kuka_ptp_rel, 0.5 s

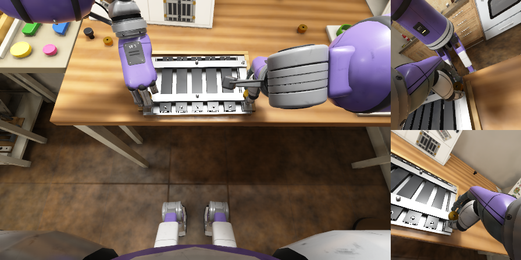R joints 103 51 -104 143 33 -94 109, 383 -139 48, 0 0 -100, 97 -22 0, 26, tips 17 25 125, 24 66 126, 6 67 125, -10 43 56. L joints 113 37 -107 98 123 -86 -113, 377 127 49, 0 0 -100, 97 22 0, 27, tips 15 -25 125, 24 -67 125, 6 -66 125, -10 -42 56. Torso joints 454. Base. Head 0 69. Camera 132 0 434, 36 0 -93, 0 -100 0

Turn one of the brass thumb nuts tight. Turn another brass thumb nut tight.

R: PTP_REL {A1 11.66, A2 15.30, A3 -10.11, A4 -6.99, A5 17.05, A6 47.56, A7 -63.82}
R: GRIP(33.6)
R: SET_thumb({thumb_x -0.7, thumb_y -0.4, thumb_z 0.0})
R: SET_index({index_x -1.0, index_y 2.5, index_z 0.0})
R: SET_middle({middle_x 0.0, middle_y 1.7, middle_z 0.0})
R: SET_ring({ring_x 0.1, ring_y -1.7, ring_z 8.0})
L: PTP_REL {A1 1.15, A2 16.44, A3 -2.44, A4 13.50, A5 -2.95, A6 29.70, A7 39.85}
L: GRIP(33.4)
L: SET_thumb({thumb_x -0.4, thumb_y 0.5, thumb_z 0.0})
L: SET_index({index_x 0.0, index_y -1.3, index_z 0.0})
L: SET_middle({middle_x 1.0, middle_y -1.7, middle_z 0.0})
L: SET_ring({ring_x 0.1, ring_y 1.6, ring_z 8.0})
